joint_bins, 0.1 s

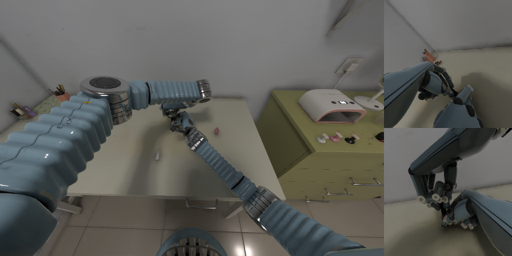R joints 35 9 -35 87 -11 -39 90, 637 112 23, 19 75 -64, 98 -18 8, 0, tips 18 73 128, 17 107 128, 6 63 80, -9 64 58, -22 62 51. L joints 90 26 -85 68 51 -106 128, 638 118 69, 0 0 -100, -38 -92 0, 7, tips 16 -78 126, 26 -102 127, 7 -101 127, -9 -63 70, -20 -61 61. Torso joints 305. Camera 154 2 510, 67 2 -74, 3 -100 0

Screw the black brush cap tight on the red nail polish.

128 128 128 129 128 127 128 0 128 128 128 128 128 128 128 128 128 128 128 128 128 128 128 131 145 119 159 123 144 120 0 128 128 128 128 128 128 128 128 128 128 127 127 128 128 127 127
